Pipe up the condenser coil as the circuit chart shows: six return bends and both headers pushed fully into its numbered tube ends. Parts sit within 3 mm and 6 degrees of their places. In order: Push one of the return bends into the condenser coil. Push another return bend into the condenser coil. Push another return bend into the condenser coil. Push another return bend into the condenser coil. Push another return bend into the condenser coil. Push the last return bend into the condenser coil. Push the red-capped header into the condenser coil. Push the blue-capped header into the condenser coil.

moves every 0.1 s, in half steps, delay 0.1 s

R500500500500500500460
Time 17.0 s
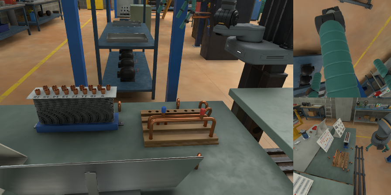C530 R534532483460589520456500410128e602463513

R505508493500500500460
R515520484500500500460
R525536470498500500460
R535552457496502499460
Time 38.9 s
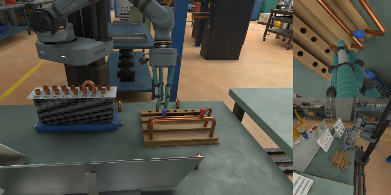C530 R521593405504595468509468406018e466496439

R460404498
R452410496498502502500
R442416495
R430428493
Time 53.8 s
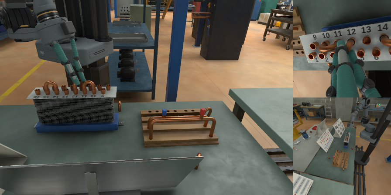C530 R446573402535592484422519441018e388467445

R500500500500500500506
hold
hold
hold
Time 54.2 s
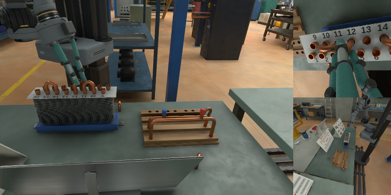C530 R446573402535592484422519441024e388466445

hold
R493484503502500500500
R491468507
R516460513
R552464514500504500512
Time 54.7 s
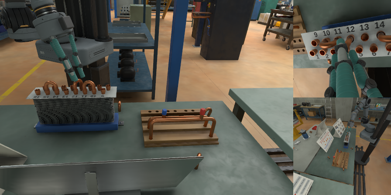C530 R445569403535592484421520441024e386465448

R583484515502508500500
R599506514504512501500
R603518514504516499500
R603522514503518496500
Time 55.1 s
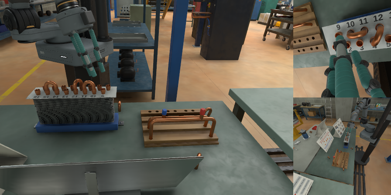C530 R463566407533593484417520447036e395466446

R603522514503520496500
R603524512505522497500
R601526512505522495500
R601526512505522495500
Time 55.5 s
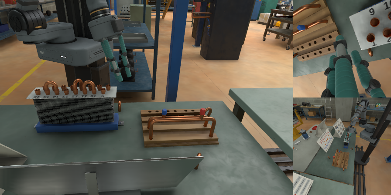C530 R486572410532593482411523462036e414470441

R601524512503522494500
R601524512503522496500
R601524512505522497500
R601526512505522495500
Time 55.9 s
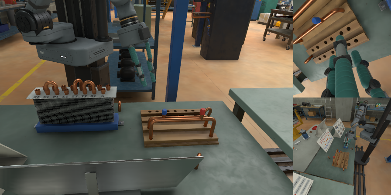C530 R508577413530593481406526478036e434477440

R601526512503522494500
R602524510503522494500
R602524510503522494500
R602526510503522496500
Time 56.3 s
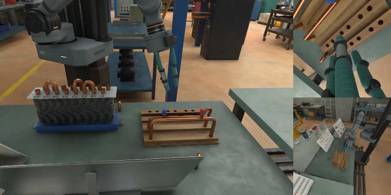C530 R531583416529593479404529495036e454487441

R601528512503520496500
R601530512503520494500
R600532510503518494500
R596536509503516496500
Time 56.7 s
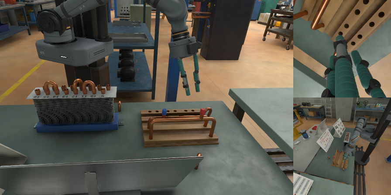C530 R553589420527594478405530511036e475500443

R586542509501510496500
R570546507501506496500
R542540501
R521534497
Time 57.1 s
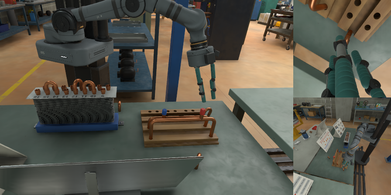C530 R570598422526594478407530519036e492515448

R507520497
hold
hold
hold
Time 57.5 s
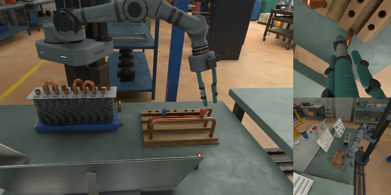C530 R571602422527594477407532519036e495519448

R502518500498500502500
R504534501495502505500
R506540501
R507534497
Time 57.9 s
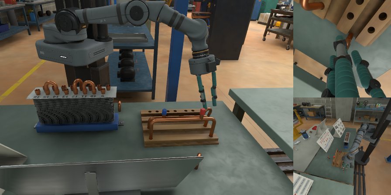C530 R571605422525594476406530519036e496522449

R503524492
R503516494
hold
R502502500
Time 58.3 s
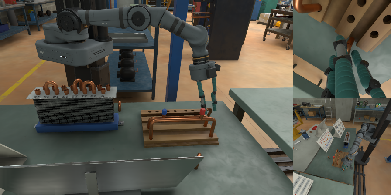C530 R573612421525594475406530519036e498527449

hold
R500500498500500500477
hold
hold
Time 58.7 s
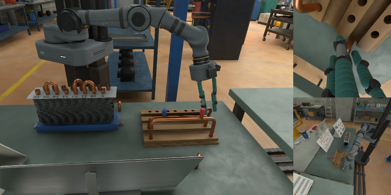C530 R573612421525594475406530519035e498527449

R500500502
hold
hold
hold
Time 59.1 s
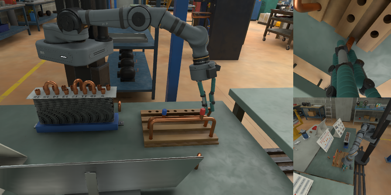C530 R573612421525594475406530519018e498527450

hold
R500482500
R498462500
R486440498500498500500
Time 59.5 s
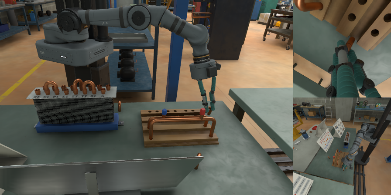C530 R573609421525594475406530519017e498526450

R472428496
R455422493502496500500
R441422491502494500500
R433426489502490498500
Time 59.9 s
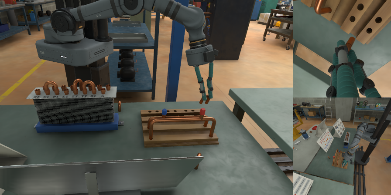C530 R566593420527593476406531516017e491513447

R427432490502488498500
R425436488502486498500
R423440490503484496500
R419444489505482497500
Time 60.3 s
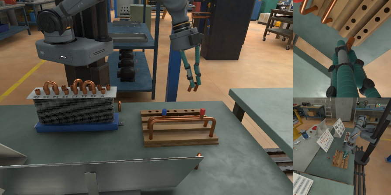C530 R550578417532592479406534507017e473496443

R415446489505482497500
R415452487503484496500
R413456488503484496500
R411460488503482496500
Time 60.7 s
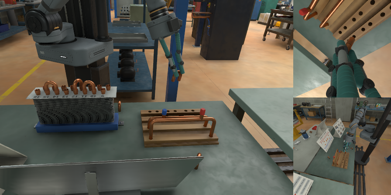C530 R532567415539591484408538496017e451483440

R407464485503482496500
R405470485505482497500
R405476487505482497500
R405480487503482496500
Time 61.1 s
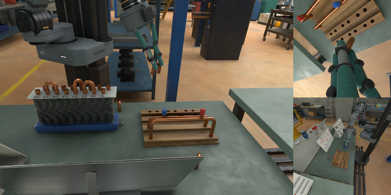C530 R511559411544589491411542484017e429474438

R403482487503482496500
R403486487503482496500
R403490487503482496500
R401494486503482496500
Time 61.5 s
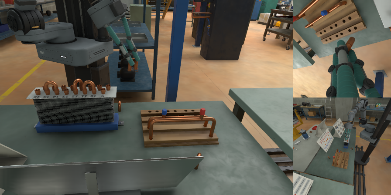C530 R493556409548588497415545474017e410470439

R401498486505482497500
R401500486505484497500
R401502484503484494500
R401506486503484494500
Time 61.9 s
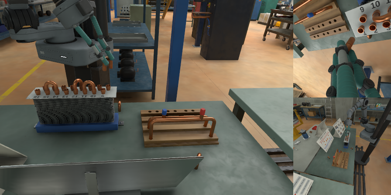C530 R468555405551586505421549463017e395468440

R403510487503484496500
R403516485502486498500
R407524485502490498500
R423538490500494498500
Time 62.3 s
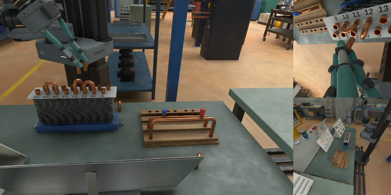C530 R450557402553584512427552456017e384468439

R444548493500496500500
R470546495
R488536496
R496520499
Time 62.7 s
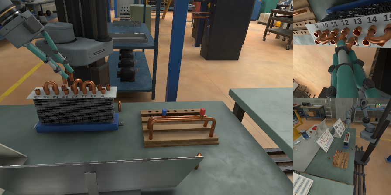C530 R437567400554583514429553454017e380471435

hold
hold
R502500500
hold
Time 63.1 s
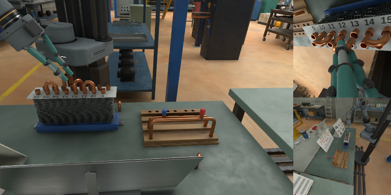C530 R436568400553584513429553454017e380472434

R502504500500500498500
R500508500498500498500
R498512500498502498500
R500512500
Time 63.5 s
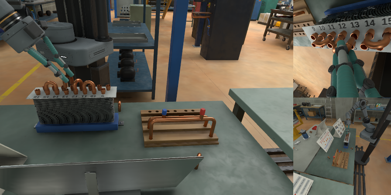C530 R437569400554583513429553454017e380472434

R500510500
R500510500
R500510500
R500512500
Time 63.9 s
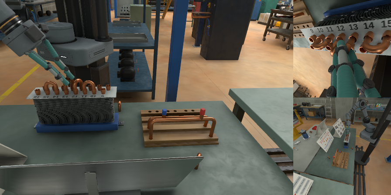C530 R437572400555583513429554454017e380473433

R500512500
R500508500
hold
hold
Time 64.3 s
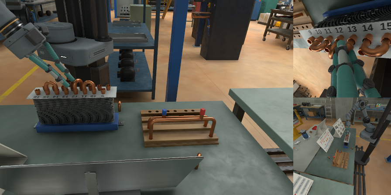C530 R437574400555583512429554454017e380474432

R500502502500498500510
R500502502500498500507
R500502500
hold
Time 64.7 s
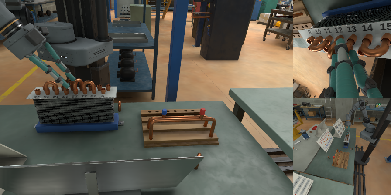C530 R437574400555583513430554454024e380474432

hold
hold
hold
R490484498
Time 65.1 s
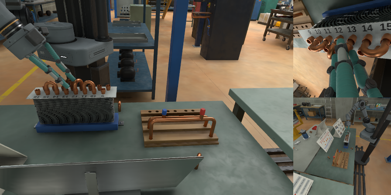C530 R437574400555583513430554454024e380474432

R485468494
R504454485498500502500
R536452475498500502512
R570466468493500503500
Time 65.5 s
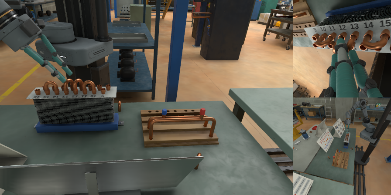C530 R437566398555583512429553453024e379472434

R591484464489500502500
R599492463485502504500
R599498465483502505500
R599500465481502505500e558512489
